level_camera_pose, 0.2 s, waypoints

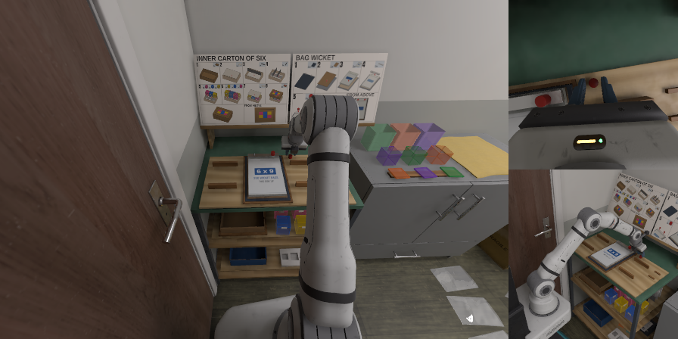R 181 583 782, 3 90 44, 100 -1 -5, 29. Base. Camera 628, 0 66 75, 100 0 0
R545646446503590544600499495029 B500500500

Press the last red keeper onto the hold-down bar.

R545648446
